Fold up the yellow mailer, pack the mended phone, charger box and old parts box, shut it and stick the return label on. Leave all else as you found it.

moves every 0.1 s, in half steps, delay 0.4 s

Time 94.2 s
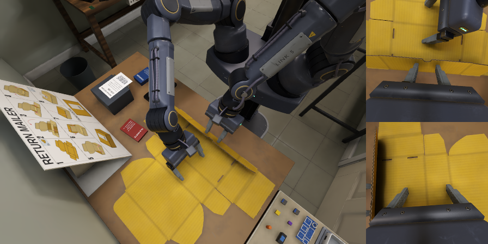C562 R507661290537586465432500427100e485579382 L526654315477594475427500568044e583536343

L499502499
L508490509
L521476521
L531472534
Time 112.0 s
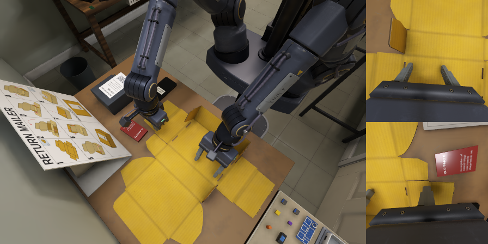C562 R470657324503600498424504564000e495560386 L519662289471590469427500568074e573545334

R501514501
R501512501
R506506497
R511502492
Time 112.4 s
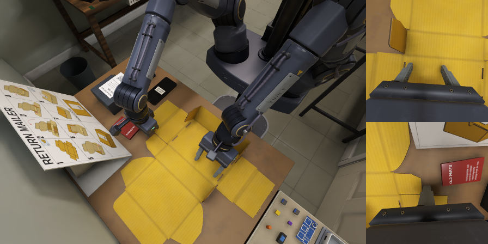C562 R465662322500600500423500564000e494564384 L519662289471590469427500568074e573545334

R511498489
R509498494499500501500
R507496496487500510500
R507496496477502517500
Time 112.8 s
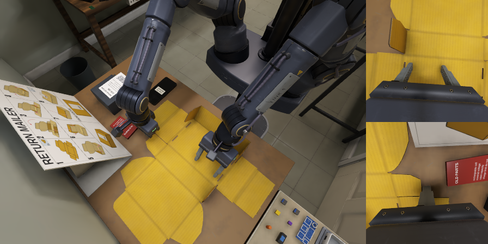C562 R466663322500600500423500564000e494564383 L519662289471590469427500568074e573545334

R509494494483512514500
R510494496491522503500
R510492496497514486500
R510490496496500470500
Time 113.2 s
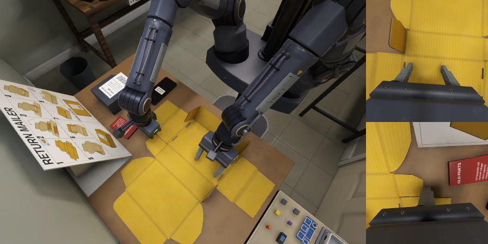C562 R466663321493599493424500565000e496560385 L519662289471590469427500568074e573545334

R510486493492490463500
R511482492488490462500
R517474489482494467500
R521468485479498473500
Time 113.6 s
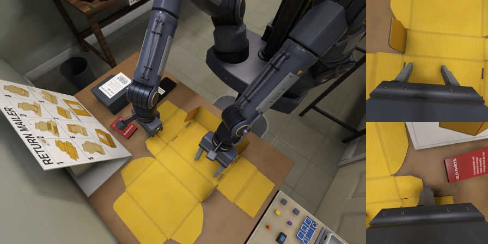C562 R466662321495599490430504571000e494560386 L519662289471590469427500568074e573545334

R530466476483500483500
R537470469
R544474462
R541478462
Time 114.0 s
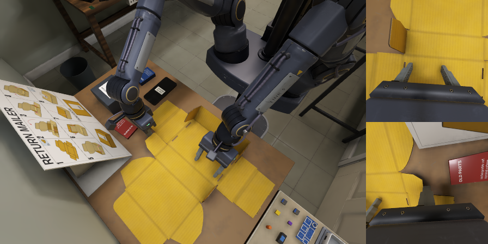C562 R467658320520596481430527566000e485564394 L519662289471590469427500568074e573545334

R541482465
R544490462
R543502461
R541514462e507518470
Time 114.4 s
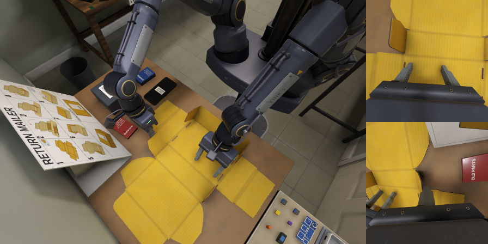C562 R474652314525594476432534565000e488563392 L519662289471590469427500568074e573545334

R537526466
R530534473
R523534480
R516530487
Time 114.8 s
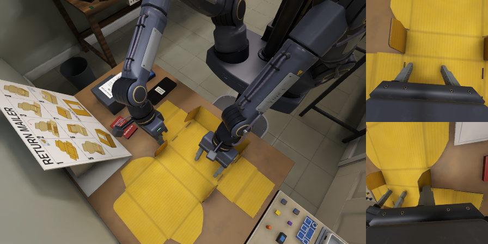C562 R482651306525594476432534565000e491564387 L519662289471590469427500568074e573545334

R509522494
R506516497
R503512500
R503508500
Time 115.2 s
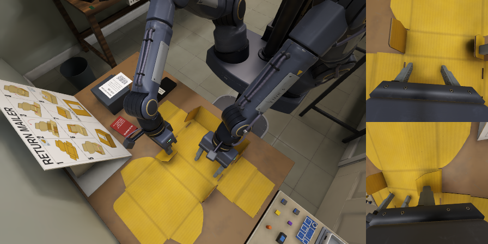C562 R488658301525594476432534565000e492568382 L519662289471590469427500568074e573545334

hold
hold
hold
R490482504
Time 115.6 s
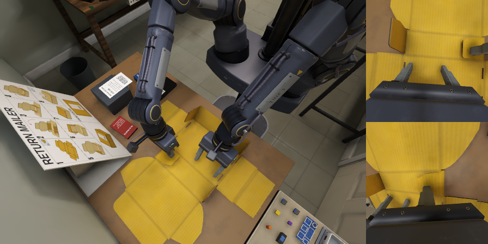C562 R489661300525594476432534565000e492569381 L519662289471590469427500568074e573545334

R477462508500498500500
R467450515
R469456525
R464466535
R460474539501500501523
R460468534511500511500
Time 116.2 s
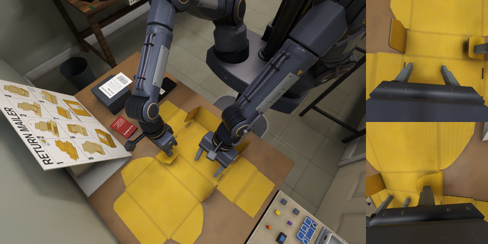C562 R486656301525594476431534564000e491567383 L519662289471590469427500568074e573545334

R462456524520500520536
R476456507527500521500
R489468491532500519500
R509490469535498513500
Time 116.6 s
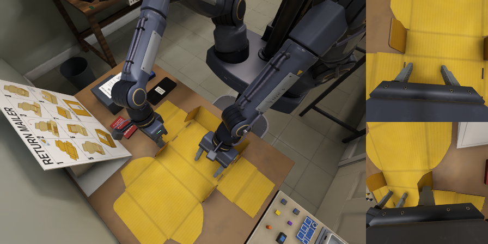C562 R478650308524594477431533564000e490563389 L519662289471590469427500568074e573545334

R523514461532498507500
R523540472521498504500
R514552492
R506538503
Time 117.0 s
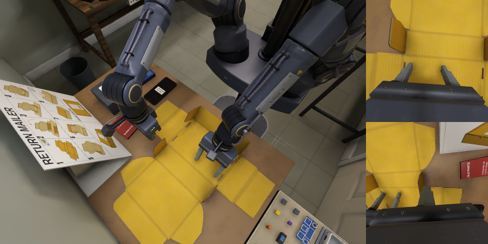C562 R473642309511599496428510568002e497566378 L519662289471590469427500568074e573545334

R503516503
hold
R500498500500500500497
hold
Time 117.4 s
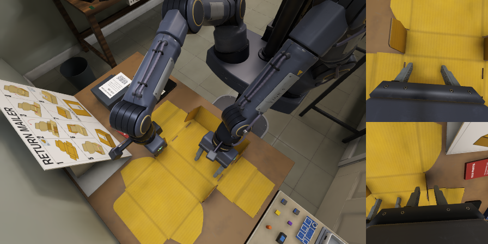C562 R477650304508599509427500568036e501575370 L519662289471590469427500568074e573545334

hold
R501500501
hold
R501500501500500500497
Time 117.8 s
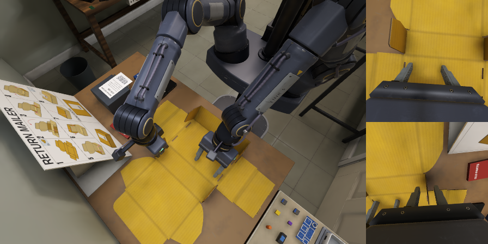C562 R477651304508599509427500568036e501575370 L519662289471590469427500568074e573545334

hold
R501500501500500500497
hold
R501498501500500500497
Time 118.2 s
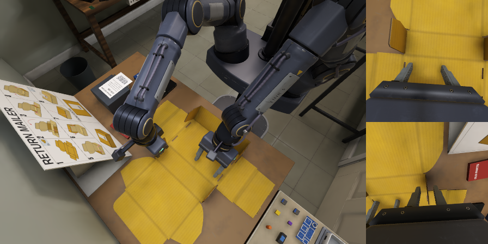C562 R477651304508599509427500568030e501575370 L519662289471590469427500568074e573545334

hold
R501498501500500500497
hold
R500500500500500500497
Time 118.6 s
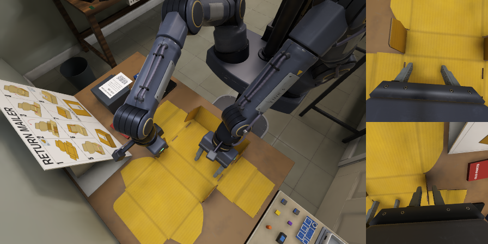C562 R477651304508599509427500568024e501575370 L519662289471590469427500568074e573545334

hold
R501500501500500500497
hold
R501498501500500500497
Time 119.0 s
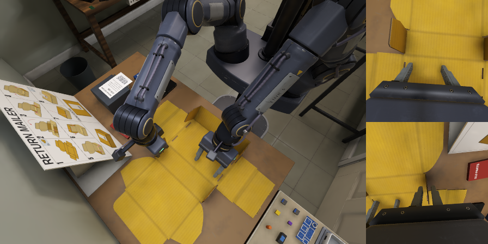C562 R477651304508599509427500568018e501575370 L519662289471590469427500568074e573545334

hold
R500498500500500500497
hold
R501500501500500500497
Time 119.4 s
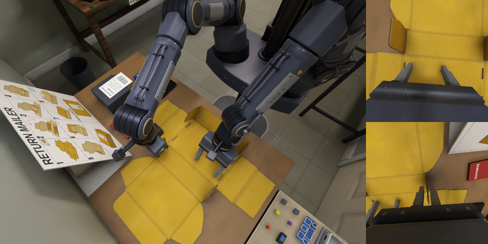C562 R477651304508599509427500568012e501575370 L519662289471590469427500568074e573545334

hold
R500500503
hold
R500500503500500500497
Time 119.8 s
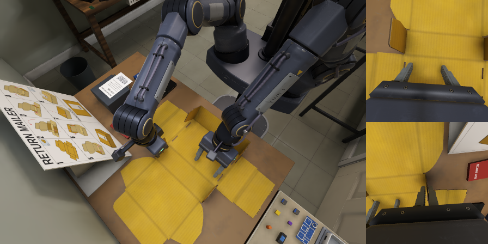C562 R477651304509599509427500568003e501575369 L519662289471590469427500568074e573545334

hold
hold
R504494507490502513507
R510490513477502525500
R514486517470500529500
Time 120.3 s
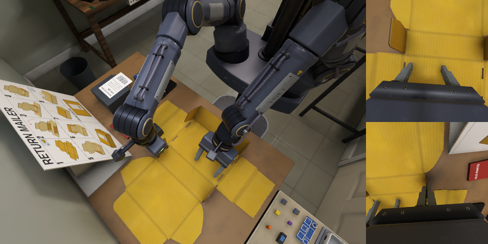C562 R477651304509599509427501568002e500575370 L519662289471590469427500568074e573545335

R513488518471500528500
R515488519473500527500
R517490520473500527500
R518492519473500527500
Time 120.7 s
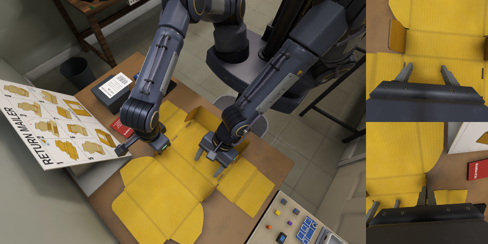C562 R478649305498600497427500569002e503561378 L519662289471590469427500568074e573545334

R520492520473500527500
R521494521481500518500
R521498521491498508500
R522500523
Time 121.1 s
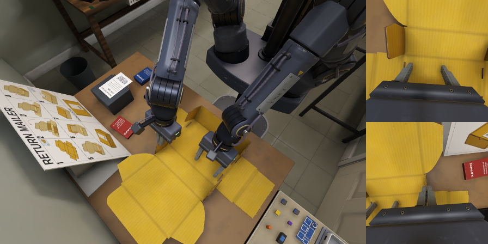C562 R481647308478595477427500569003e512547386 L519662290470590469428500569074e574545334

R525502523 L501516499
R528508526503500497500
R529512527
R532518530
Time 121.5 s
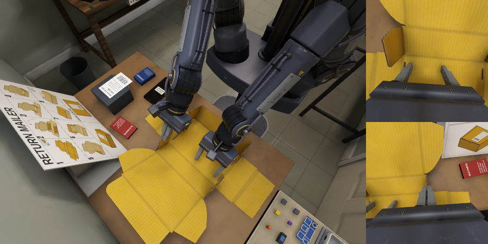C562 R484647312467587464427500569003e521542388 L519661290470591470428500569074e574545334

R531524529 L503508500500496500496
R528528526 L510478504497496503500
R524530521 L518442510493498507485
R520530520 L531416520484498515500
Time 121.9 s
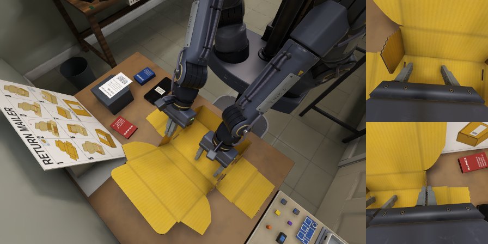C562 R488647316467587464428501569003e525540389 L519662290470590469428500569074e574545334

R515528516504498499500 L546418524480498517475
R510522510 L559426515480500517500
R506516503 L567440496484500513500
L571474484491500508500
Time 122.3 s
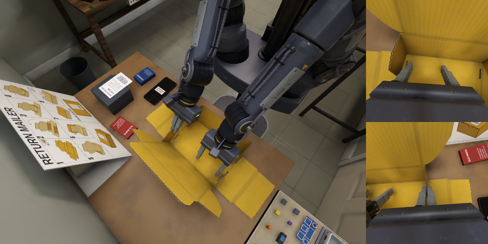C562 R492651321467587464428501569003e530539388 L522652291466587464427500568059e579538342

L568510481
L551546492
L532566510499500499497
L522574523
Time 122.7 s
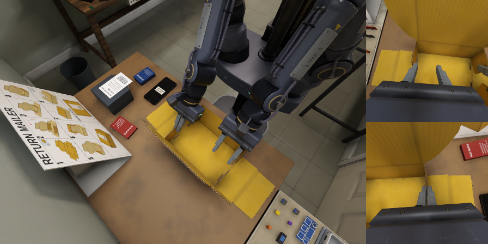C562 R493652322467588465427500569003e531539387 L534640292458579456427500568048e590531353

L520570523e412548505
L508550509e438540497
L493528493501500501500e466526488
L482506481e492510483
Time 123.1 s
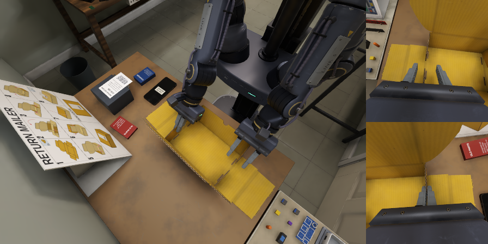C562 R494652322467588465427500569003e531539387 L543651292458579455427501569048e579536351

L476496476e503502480
R503514503 L473494470e506500477
R504518504 L471496467e502504476
R507520504 L471502467e496510476
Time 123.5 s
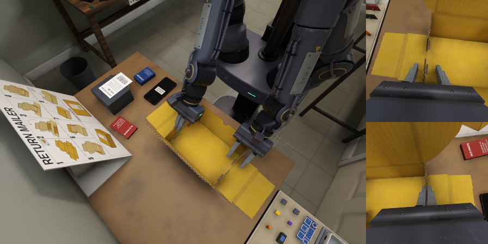C562 R493652322467588465427500569002e531539387 L543660293458579455427500568045e570542350

R506520503 L473506473e493512479
L485506484e494510486
Le494504494
hold
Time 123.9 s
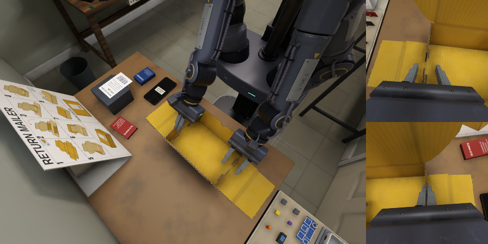C562 R494653322467587464427500569003e533540386 L538659286458579455427500568045e571542345

hold
R506514506501504499490 L499500499499504501500
R510518510501506499500 L497500497499506501460
R510516510 L497500497499506501460
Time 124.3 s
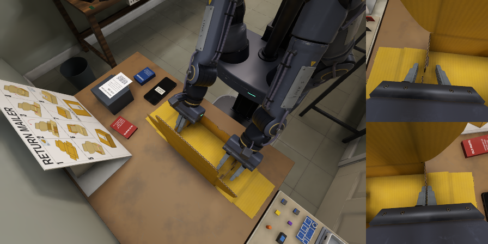C562 R494654323467588465427500569003e533540386 L535660283458579455427500568045e570543343

R506510509503504497500 L500498500500502500460
hold
L500498503499500501465
hold
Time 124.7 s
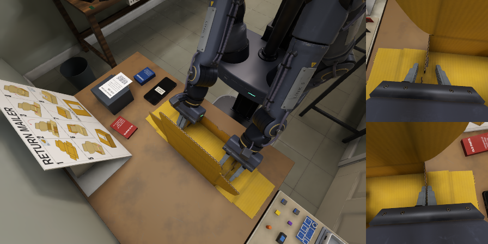C562 R495655323466587465429500570003e536540385 L534660283457579456429500570045e571543342

hold
hold
hold
hold
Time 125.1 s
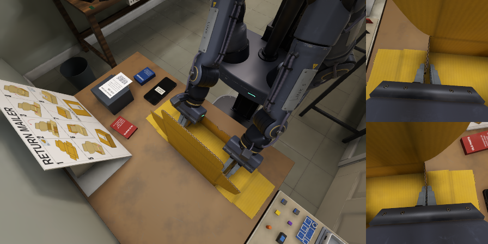C562 R495655323466587465429500571002e536540384 L534660283457579456429500570003e571543342

R503510506503500497524
hold
hold
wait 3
R504496501500500500500
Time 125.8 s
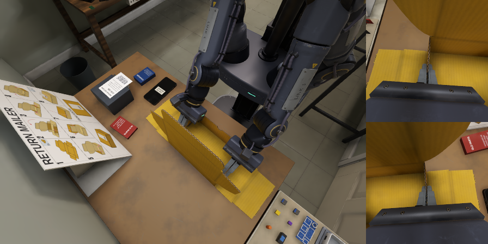C562 R495656324466588466429500571012e535540385 L534660283456579456429500571002e571543342

R510462507496500504500 L500500500
R513424516490500510504 L500502500
R501412530489500511500
R478428541490500510511 L501504501500500500500
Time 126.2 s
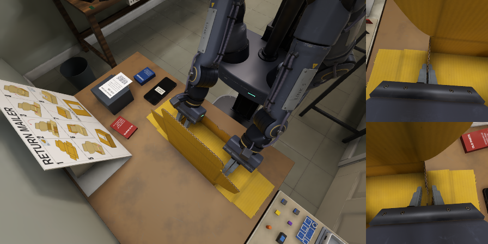C562 R495656324467588467429500571026e535540385 L534660283456579457430500571002e571543342

R450458552493500507500 L501504501
R430484560494500506508
R417500564496502504500
R416504566497502503507
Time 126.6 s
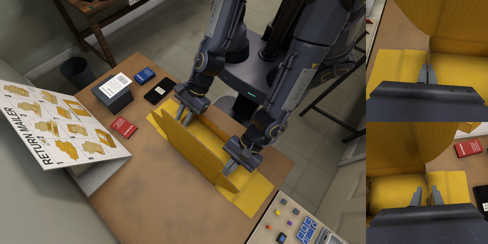C562 R496643328462584462429500571037e541532397 L534660283456579456429500571002e571543342

R417502564497500503500
R419502566499500504508
R420500564497500506500
R426500559
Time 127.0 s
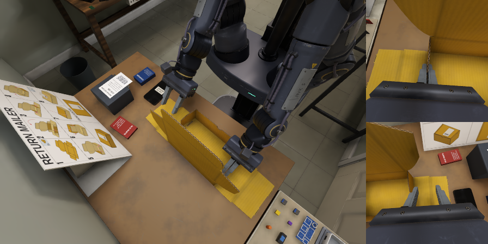C562 R482640340459581458430501571052e535530403 L534660283456579456429500571002e571543342

R452500539
R480500517499500501500
hold
hold
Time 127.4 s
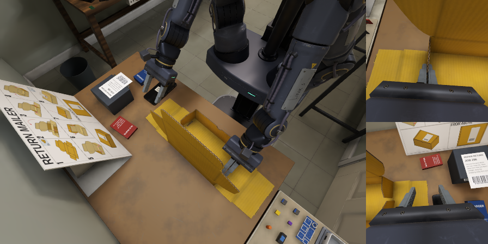C562 R465640354457579457429500571060e524530410 L534660283456579456429500571002e571543342

R503510500e509506475 L503504500507500504500
R501522501e513512453 L503502500513500510500
R503528500e513516445 L504502499515500513500
R501528501e510518448 L504500499515500513500
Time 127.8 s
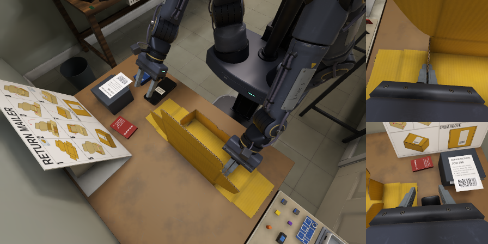C562 R461641357456579456429500571060e522531411 L534660283456578456429500571002e571543342

R501528501e507518451 L504500499514500511500
R504526501e507518453 L503500500513500510500
R511516492e514512463
R520504483e520506478
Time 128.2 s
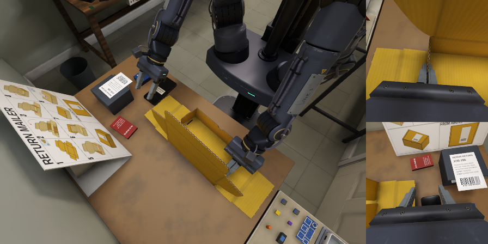C562 R461645357456579456429500571060e524534402 L534659283451578462430490570002e579542333

R519494485e516498496 L503502503497500497500
R510490493e507494507 L501502504493500493500
R510486493e504492513 L499502507490500487500
R513486490e507492510 L497502506489500486500
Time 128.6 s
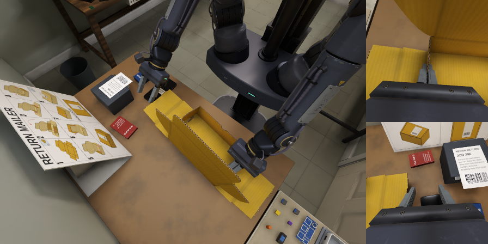C562 R462649356456579456429500571060e527536394 L534659282446577467431482570002e584542328

R517486486500500500500e511494509 L497504506489500486500
R520484480e513492510 L497506506490500487500
R526472475e513486527 L499504504493500490500
R530458471e510478544
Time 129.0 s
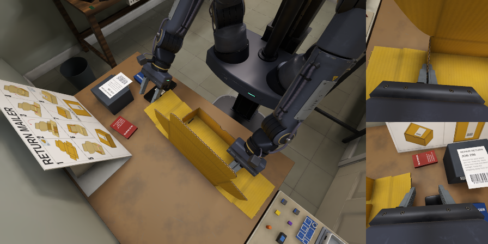C562 R464648354456579457430500571060e529535396 L534659282451578461429491570002e577542335

R533456471
R533460471
R527472476
R526478478
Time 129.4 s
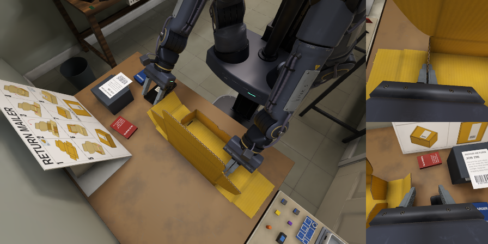C562 R468643349456579457430499571060e531532401 L534659283456579457429499571002e572543340

R536476468
R548470455e514496509
R556476448
R551488450
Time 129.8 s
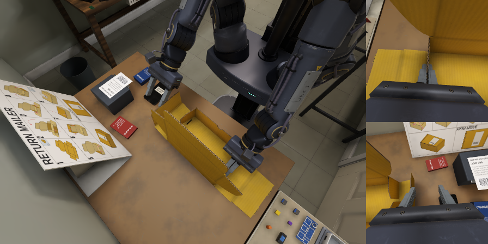C562 R475636343456579457430499571060e534530406 L534659283454578458429497571003e573543339

R550500451
R550508454
R544520459
R537532466
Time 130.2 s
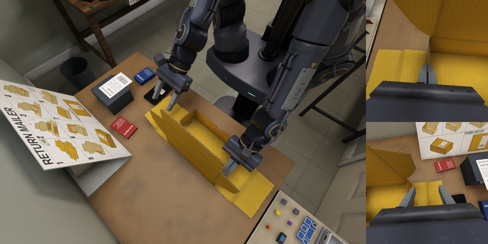C562 R483632335456579457430500571060e538529405 L534660283457579456429500570002e571543342

R530542473
R523546480
R514550489
R507552496
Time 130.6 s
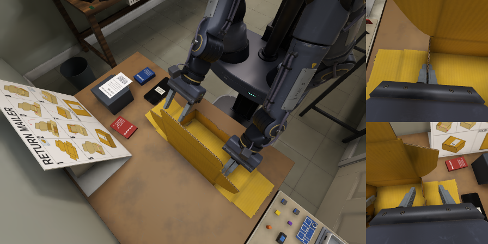C562 R492635325456579457430500571060e546533397 L534659283456579456429500571002e571543342

R501554501
R497554506
R494548508
R493540510
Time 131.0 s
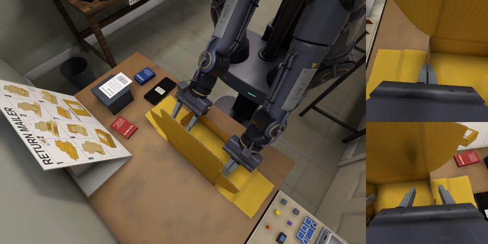C562 R496645321456579457430500571060e554540386 L534659283456579456429500571002e571543342

R494526508
R496514507500500500460
R497504506500500500460
R497500506500500500460
